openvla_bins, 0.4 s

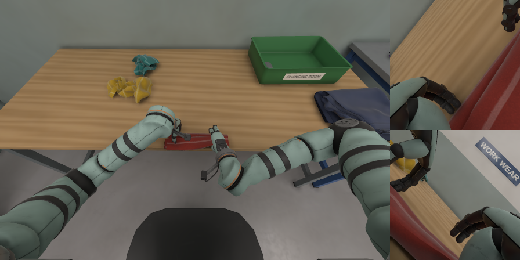R 68 36 572, -8 1 100, -12 -99 0, 46, tips 12 10 105, 17 68 105, 3 69 105. L -74 24 593, -2 66 75, -14 74 -65, 40, tips 13 -13 104, 18 -66 105, 3 -66 105. Base. Head 0 48. Camera 533, 0 -55 -84

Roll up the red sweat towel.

128 131 128 128 128 128 98 128 131 128 128 125 128 128 124 128 128 128 128 128 128 128 127 128 128 128 128 128 128 128 128 128 128 128 128 128 128
